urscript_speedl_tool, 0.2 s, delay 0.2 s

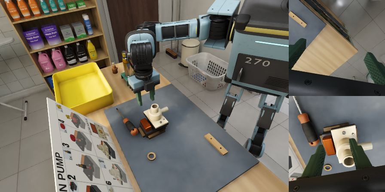R -31 469 513, 0 100 -1, 88 1 48, 46. L 431 261 307, 0 100 0, 84 0 -54, 110. Base. Camera 620, -5 66 75, 100 8 0

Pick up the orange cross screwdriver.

speedl(in_tool([0.002, -0.154, 0.067, -0.01, -0.01, -0.03]), a=5) # right
rq_move(149) # right
speedl(in_tool([0.000, 0.000, 0.000, 0.00, 0.00, 0.00]), a=5) # left
rq_move(0) # left
set_base([0.000, 0.000, 0.00])
